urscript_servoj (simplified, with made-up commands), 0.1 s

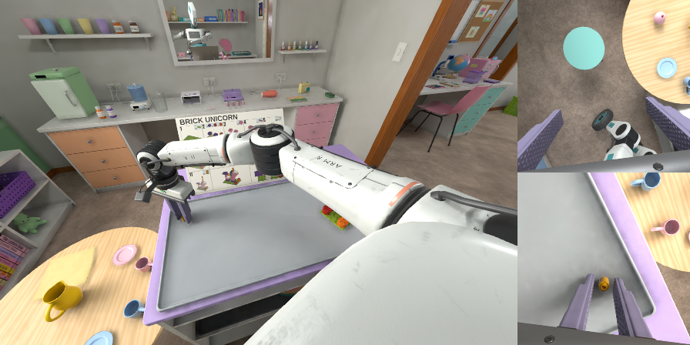R joints 83 6 -98 50 -89 79 102, 583 -65 22, 0 0 -100, 85 53 0, 30. L joints -51 69 74 121 -91 114 -111, 255 500 180, 0 0 -100, 84 -55 0, 128. Torso joints 332. Base. Head -37 40. Camera 138 -51 531, 61 -46 -65, -60 -80 0
right: servoj([1.4560, 0.1103, -1.7150, 0.8747, -1.5604, 1.3780, 1.7786])
right: rq_move(196)
left: servoj([-0.8939, 1.2122, 1.2886, 2.1080, -1.5807, 1.9905, -1.9406])
left: rq_move(0)
set_torso([0.332])
set_base([0.000, 0.000, 0.0000])
set_head([-0.6481, 0.7015])

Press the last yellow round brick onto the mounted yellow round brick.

right: rq_move(255)
set_head([-0.6463, 0.7016])
